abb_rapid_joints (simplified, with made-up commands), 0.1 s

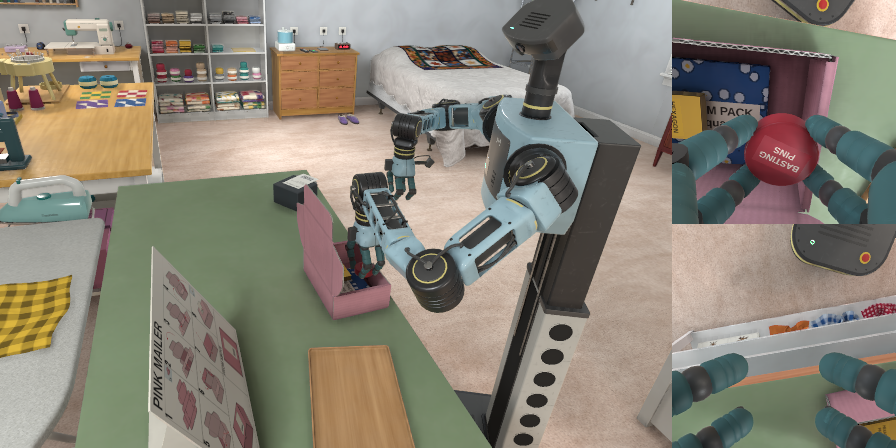R joints 52 64 -60 139 76 -99 -36, 327 -199 1029, 0 0 -100, -26 96 0, 37, tips 18 -27 111, 19 27 111, -19 26 111, -19 -26 111. L joints 50 35 -63 113 61 -103 11, 403 111 977, -1 0 -100, -56 83 1, 29, tips 19 21 131, 19 -24 131, -19 -23 131, -19 20 131. Torso joints 799. Base. Camera 369 1104 1655, 10 -87 -49, -99 -13 4
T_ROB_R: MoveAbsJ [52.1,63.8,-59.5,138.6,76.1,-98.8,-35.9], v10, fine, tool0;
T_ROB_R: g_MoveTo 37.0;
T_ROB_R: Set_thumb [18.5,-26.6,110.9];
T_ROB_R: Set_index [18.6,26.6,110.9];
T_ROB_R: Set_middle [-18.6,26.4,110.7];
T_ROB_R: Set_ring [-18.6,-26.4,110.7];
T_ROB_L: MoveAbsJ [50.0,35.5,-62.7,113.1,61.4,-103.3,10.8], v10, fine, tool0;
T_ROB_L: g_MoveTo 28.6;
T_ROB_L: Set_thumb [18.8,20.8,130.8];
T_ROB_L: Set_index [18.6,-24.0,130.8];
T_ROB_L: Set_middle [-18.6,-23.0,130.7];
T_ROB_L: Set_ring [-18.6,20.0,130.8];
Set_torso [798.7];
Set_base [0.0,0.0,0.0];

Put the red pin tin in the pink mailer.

T_ROB_R: MoveAbsJ [52.1,63.8,-59.5,138.7,76.2,-98.7,-35.9], v10, fine, tool0;
T_ROB_R: Set_thumb [18.5,-27.1,111.3];
T_ROB_R: Set_index [18.6,26.9,111.0];
T_ROB_R: Set_middle [-18.6,26.4,110.2];
T_ROB_R: Set_ring [-18.6,-26.4,110.6];
T_ROB_L: MoveAbsJ [53.0,28.9,-65.0,103.2,59.5,-101.2,3.2], v400, fine, tool0;
T_ROB_L: g_MoveTo 13.8;
T_ROB_L: Set_thumb [18.6,11.8,128.1];
T_ROB_L: Set_index [18.6,-9.2,126.3];
T_ROB_L: Set_middle [-18.6,-8.2,126.1];
T_ROB_L: Set_ring [-18.6,6.1,126.2];
